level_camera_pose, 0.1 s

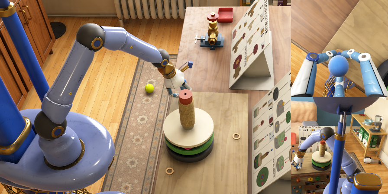R 0 1252 1228, 30 94 15, -3 17 -99, 14, tips 0 -17 144, 13 7 143, -12 7 143. Base. Camera 1311, -9 71 70, 99 13 0
R500813557530594515497517401014t500500500i500500500m500500500 B500500500

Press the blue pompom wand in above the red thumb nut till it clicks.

R500814557530594515497517401011t500499501i501501501m499501501
